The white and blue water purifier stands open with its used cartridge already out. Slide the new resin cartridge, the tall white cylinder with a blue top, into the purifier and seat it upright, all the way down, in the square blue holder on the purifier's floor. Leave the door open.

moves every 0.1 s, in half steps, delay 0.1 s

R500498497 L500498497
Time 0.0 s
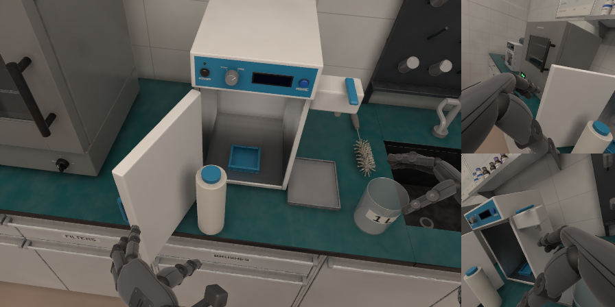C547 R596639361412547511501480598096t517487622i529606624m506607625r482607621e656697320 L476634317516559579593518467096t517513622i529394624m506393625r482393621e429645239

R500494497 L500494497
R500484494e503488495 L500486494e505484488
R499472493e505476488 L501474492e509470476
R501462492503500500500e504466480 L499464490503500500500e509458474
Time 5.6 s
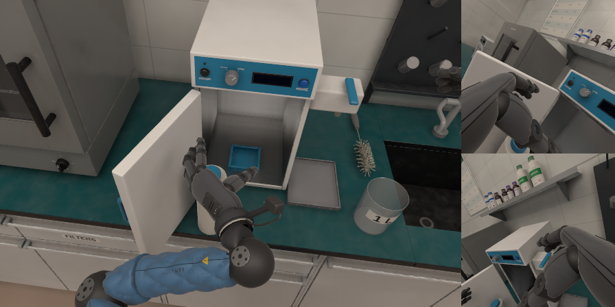C547 R596584361412547511501480598096t517487622i529606623m506607625r482607621e653638300 L502625360526527593593519468096t517513622i529394623m506393625r482393621e454667305

L492530497495486497500e556570485
L498526494496488495500e536540490
L499544493493486495500e548554479
L494574490489478491500e568580459
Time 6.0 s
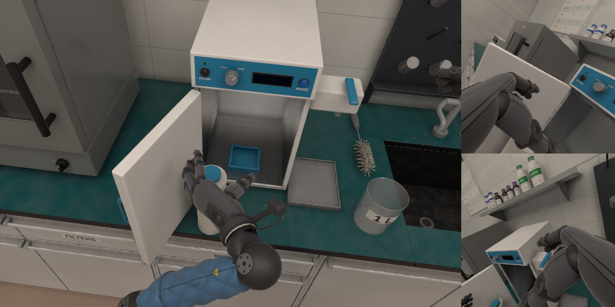C547 R596584360412547510501480598096t517487622i529606623m506607625r482607621e653638300 L501634360518531594596515477096t517513622i529394623m506393625r482393621e465680301

L488592486487470488500e576588441
L487596485485468489500e578580431
L488588486485472489500e574566433
L489578488485476489500e554544450
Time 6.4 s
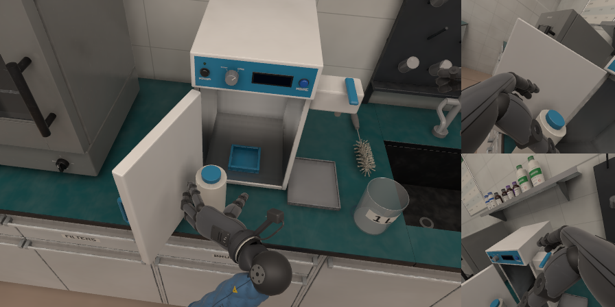C547 R597584361412547510501480598096t517487622i529606623m506607625r482607621e653638300 L498655357501540592600505497096t517513622i529394623m506393625r482393621e481698287

L493560492488480492500
L496540495492484494500
L497522497496490495500
hold
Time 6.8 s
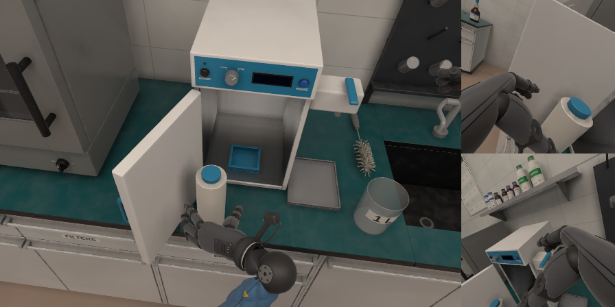C547 R597584361412547510501480598096t517487622i529606623m506607625r482607621e653638300 L496665356492546588600500509096t517513622i529394623m506393625r482393621e486701283

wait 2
L500498497
L500498500t500498501i500502501m500503500r500503500
L501504510500496500500t500496501m500501500r500505500
L503508521500490500500t500483504i499509503m500505501
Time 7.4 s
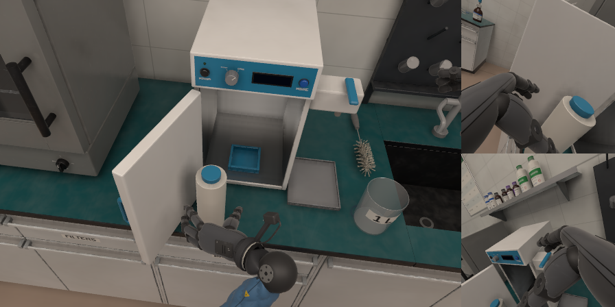C547 R597584361412547510501480598096t517487622i529606623m506607625r482607621e653638300 L496666357492546588600500509096t517511622i529395624m506395625r482395621e487701283

L502514533498484501500t500498501i500503501m500503500
L503518540498482501500
L501522547500484500500e518486524
L497524551500488500500
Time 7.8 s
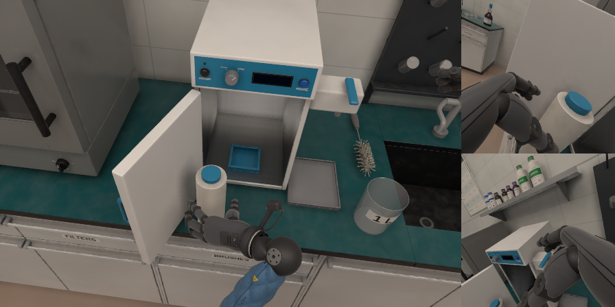C547 R597584361412547511501480598096t517487622i529606623m506607625r482607621e653638300 L497670365481547586598501521092t517507624i529399625m506398625r482398621e491699287

L491522545500492500500
L491518535
L494512524
L495508515
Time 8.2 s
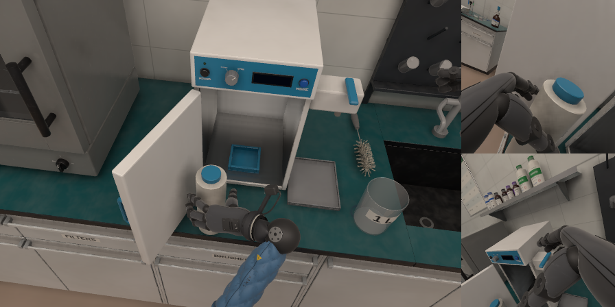C547 R597584361412547510501480598096t517487622i529606623m506607625r482607621e653638300 L495675374477547585597501526094t517508623i529399625m506398625r482398621e493697289

L497502508
hold
hold
hold
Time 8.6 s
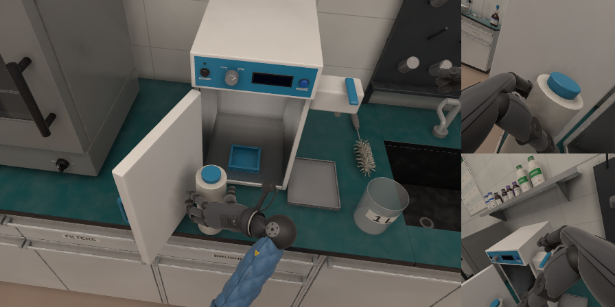C547 R597584361412547510501480598096t517487622i529606623m506607625r482607621e653638300 L495676376477547585597501526094t517508623i529399625m506398625r482398621e493697290

hold
hold
L499496496
hold
L499496496
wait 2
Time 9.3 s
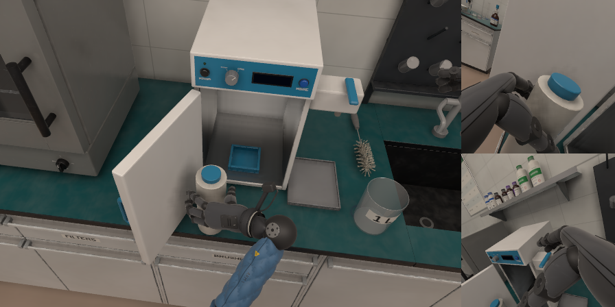C547 R597584361412547510501480598096t517487622i529606623m506607625r482607621e653638300 L495675376477547585597501526094t517508623i529399625m506398625r482398621e493697290

Lt500498500i500502500m500503500r500503500
Lt500496500i500504500m500505500r500505500
Lm500505500r500505500
Li500503499m500505500r500505500
Lt500501500i500503499m500505500r500505500
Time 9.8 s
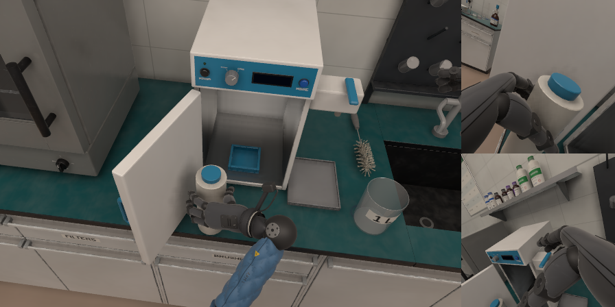C547 R597584361412547510501480598096t517487622i529606623m506607625r482607621e653638300 L495675376477547585597501526084t517504624i528403625m506404625r483404621e493697290

Lt500505499i500504500m500505500r500505500
Li499506500m500505500r500505500
Li499506500m500505500r500505500
Li500505500m500505500r500505500
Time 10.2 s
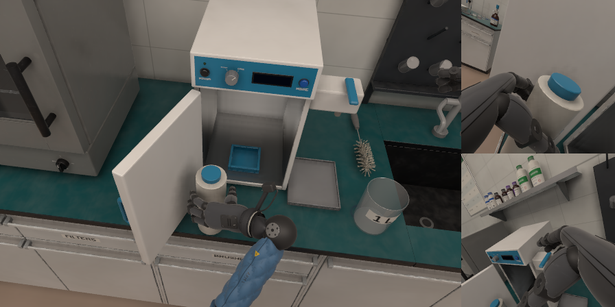C547 R597584361412547510501480598096t517487622i529606623m506607625r482607621e653638300 L495675376477547585597501526083t517509623i528410624m506410625r484411621e493697290

Li500500501m500505500r500505500
Lt500488503i500506501m500502500r500504500
Lt500472504i499514500m500506500
Lt501457501i498523498m500511499
Lt502458498i498525497m500512498
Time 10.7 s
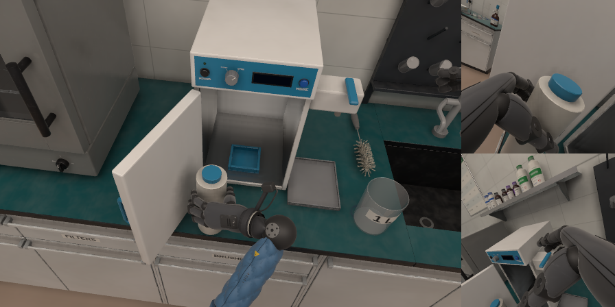C547 R596584361412547510501480598096t517487622i529606623m506607625r482607621e653638300 L495675376477547585597501526071t517499626i527412625m506412625r484416621e493697290

L499496498t502460497i498526497m500513498
L499484498r500501500
L499470498
L500450500t504461497r500507500
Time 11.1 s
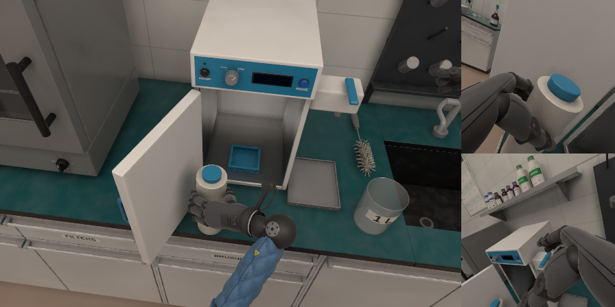C547 R597584361412547510501480598096t517487622i529606623m506607625r482607621e653638300 L495674376477548585597500526069t512497625i527413625m506412625r484415621e493696291

L504438502503504500500t508461498m500514498r500507500e502474533
L516436518503514500500
L527448537500526500500t509460498
L536468551500534500500
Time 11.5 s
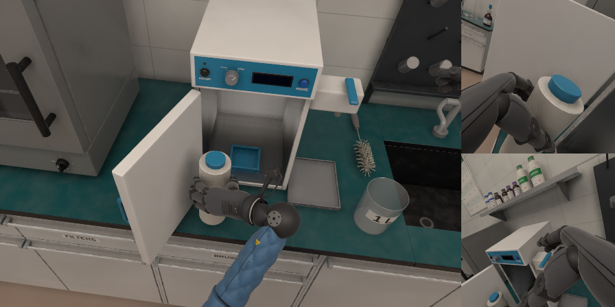C547 R596584361412547510501480598096t517487622i529606623m506607625r482607621e653637300 L498662381486548587599500516069t515498625i527413625m506412625r484417621e494691297

L539486556503536500500m500513498r500503500
L539492556503536500500t506460497r500501500e492488512
L536492553502534499500e477480520
L531492545502530499500e467476523
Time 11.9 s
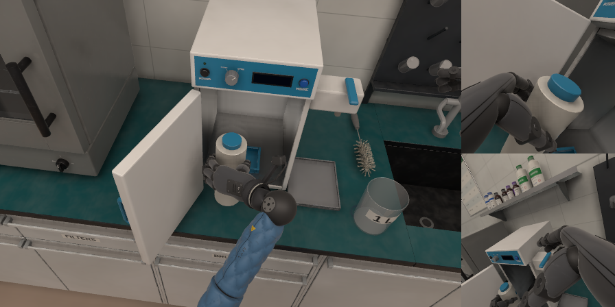C547 R597584361412547510501480598096t517487622i529606623m506607625r482607621e653637300 L508662394509548587599500489069t516498625i527413625m506413625r484417621e492688300

L525492537502524499500r500505499e466476522
L518492527502518499500e473480518
L513492518502514499500t507460498r500503500e481484511
L507492508r500501500e490490506
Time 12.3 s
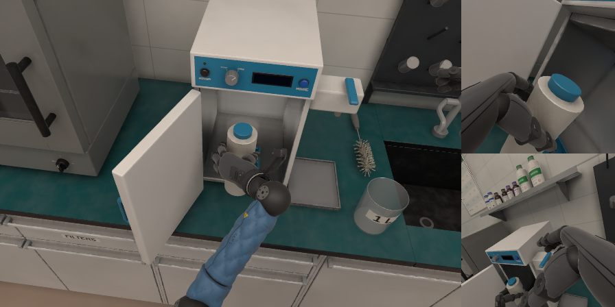C547 R596584361412547510501480598096t517487622i529606623m506607625r482607621e653638300 L513661401522547585597500475069t516498625i527413625m506413625r484417621e486684304

hold
hold
L501494510500504500500t507460497r500503500
L503494524500506500500
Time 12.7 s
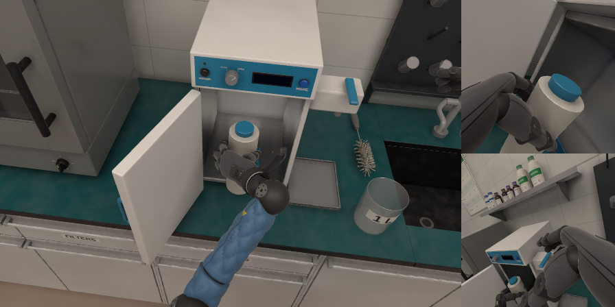C547 R596584361412547510501480598096t517487622i529606623m506607625r482607621e653638300 L513662403524547585596500473069t516498626i527413625m506413625r484417621e486683305

L503494534501508502500
L506494543503510500500
L509494553502510499500r500501500e501466526
L512492562502512499500e493452535
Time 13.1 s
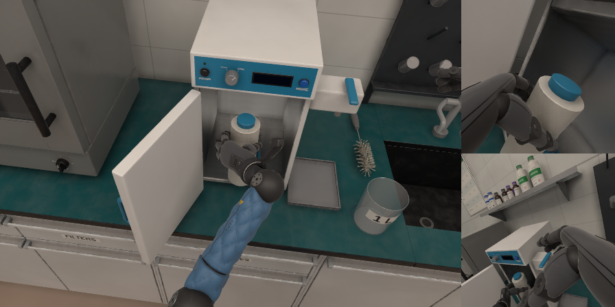C547 R596584361412547510501480598096t517487622i529606623m506607625r482607621e653637300 L515662413529547583594500466069t517498626i527413625m506413625r484417621e486679308

L509492564500514500500e498450534
L506494561500514500500e509456529
L508492552502512499500e515462524
L509492540503508500500r500503500e518466521
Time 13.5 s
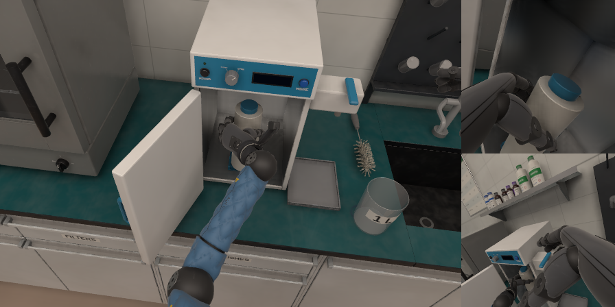C547 R596584361412547510501480598096t517487622i529606623m506607625r482607621e653638300 L517663427537548580590500457069t517498626i527413625m506413625r484417621e487670314

L507490529503506500500
L503490519500506500500
L501490507r499501500
hold
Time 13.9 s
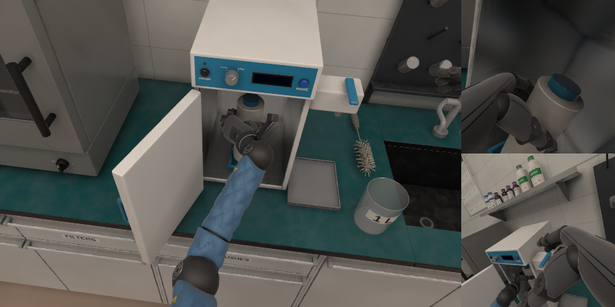C547 R596584361412547510501480598096t517487622i529606623m506607625r482607621e653638300 L518662433540548578589501454069t517498626i527413625m506413625r484417621e489665316

hold
hold
L499494496
hold
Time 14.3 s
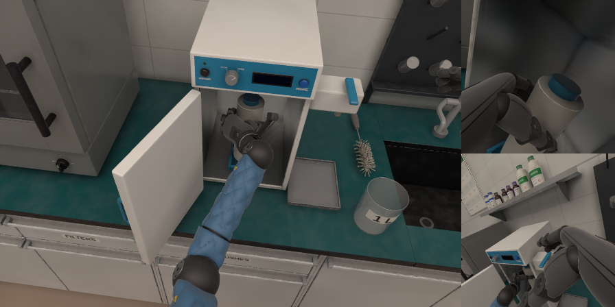C547 R596584361412547510501480598096t517487622i529606623m506607625r482607621e653638300 L518662433540548578589501454069t517498626i527413625m506413625r484417621e489666316

L500496494503500500500
L500498494
L500500494503500500500
L499500496
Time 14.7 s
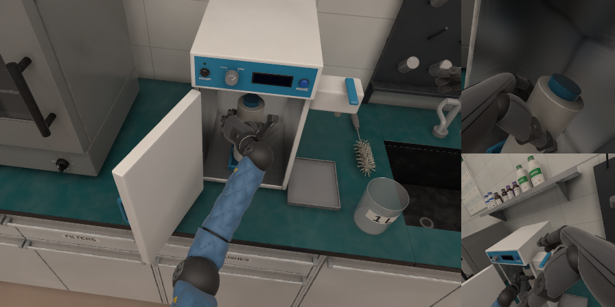C547 R596584361412547510501480598096t517487622i529606623m506607625r482607621e653638300 L519663433540547579589502454069t517498626i527413625m506413625r484417621e489666316

L499502496t505461498r500502500
L499504496
L500508494
L499512496
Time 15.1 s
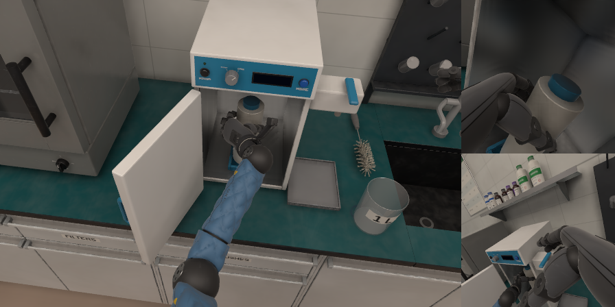C547 R596584361412547510501480598096t517487622i529606624m506607625r482607621e653638300 L519666433540547579589502454069t516498626i527413625m506413625r484417621e489668315

L499512496
L499508496
L500502494
hold
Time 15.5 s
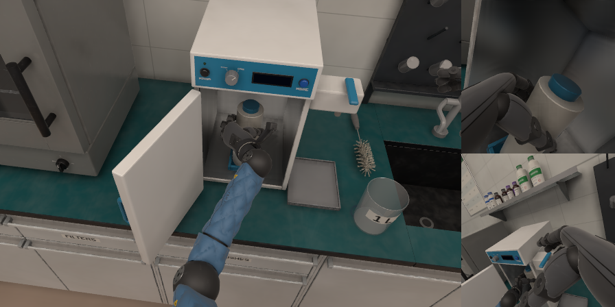C547 R596584361412547510501480598096t517487622i529606623m506607625r482607621e653638300 L518669433540546579589502454069t517498626i527413625m506413625r484417621e489669315

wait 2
L499502496t502480501i499513499m500506499r500501500
Lt499500500i500501500m500501500r500500501
L499500493t500501500i500499500m500499500r500499500
Lt500501500i500499500m500499500r500498500
L499500493t500501500i500499500m500498500r500497500
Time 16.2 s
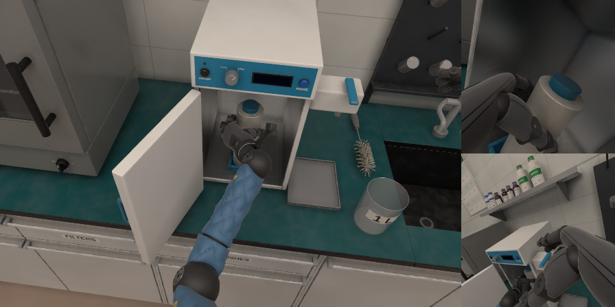C547 R597584361412547510501480598096t517487622i529606623m506607625r482607621e653638300 L518669432540546579589502454073t518500625i527410625m506411625r484416621e489669315

L498500491t500502499i500498500m500498500r500497500
L494498487t499507498i501487499m500487500r499488500
L492494478t499509498i502484498m500482500r499484500
L488494468t500509498i501489499m500487500r498483500
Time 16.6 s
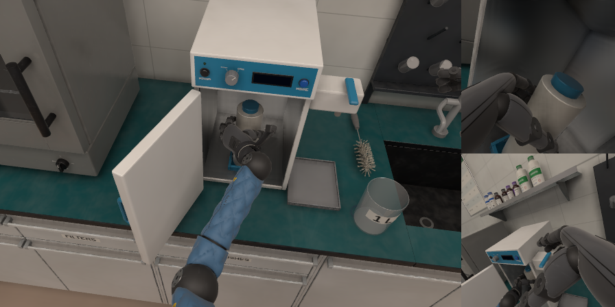C547 R597584361412547510501480598096t517487622i529606624m506607625r482607621e653638300 L518669430540546579589502454087t517504624i528400625m506402625r483407622e487672313

L488492460t500506498r499489499
L491492447e470524481
L494490436t500501500e466528477
L498488425t500501500e472532471
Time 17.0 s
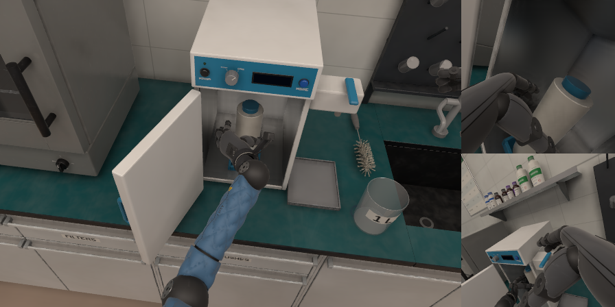C547 R597584361412547510501480598096t517487622i529606623m506607625r482607621e653638300 L516668421540546579589502454096t517512622i529395624m506393625r482393621e480678308

L501488416e475534469
L501488416e476530470
L504490422e482524473
L503490434e486518478
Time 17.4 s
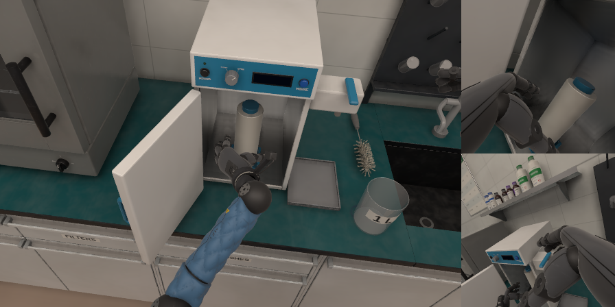C547 R597584361412547510501480598096t517487622i529606623m506607625r482607621e653638300 L516666403540546579589502454096t517513622i529395624m506393625r482393621e475685301

L502490445
L501492459
L501494470
L500496482
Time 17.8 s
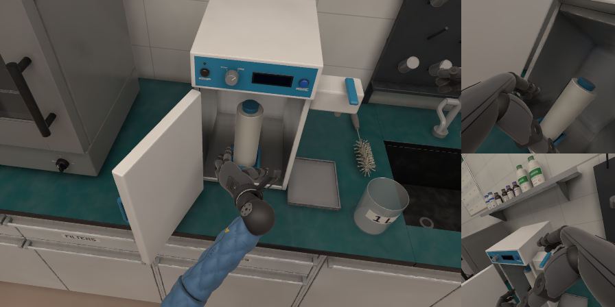C547 R596584361412547510501480598096t517487622i529606623m506607625r482607621e653638300 L516665393540546579589502454096t517513622i529395624m506393625r482393621e473688298

hold
hold
hold
hold
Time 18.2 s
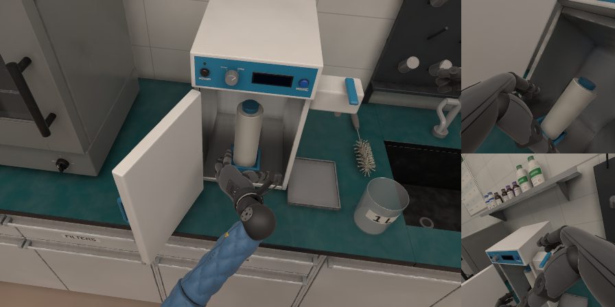C547 R596584361412547510501480598096t517487622i529606623m506607625r482607621e653638300 L516665391540546579589502454096t517513622i529395624m506393625r482393621e473688297

hold
hold
hold
hold
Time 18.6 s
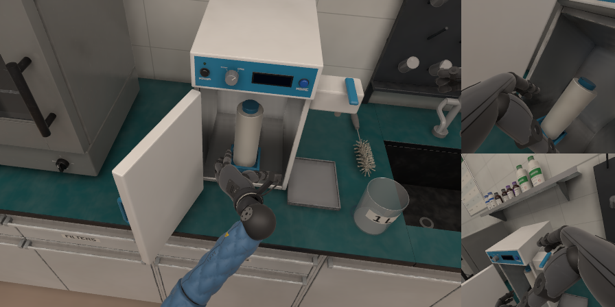C547 R596584361412547510501480598096t517487622i529606623m506607625r482607621e653638300 L516665391540546579589502454096t517513622i529395624m506393625r482393621e473688297

hold
hold
hold
hold
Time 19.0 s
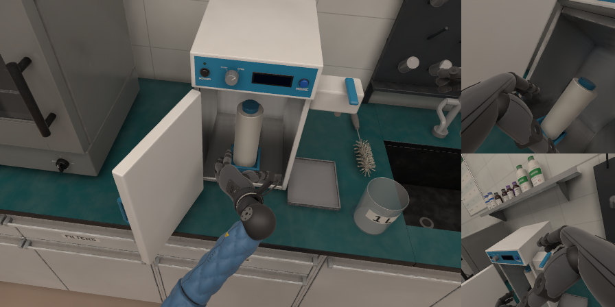C547 R596584361412547510501480598096t517487622i529606623m506607625r482607621e653638300 L516665391540546579589502454096t517513622i529395624m506393625r482393621e473688297

done
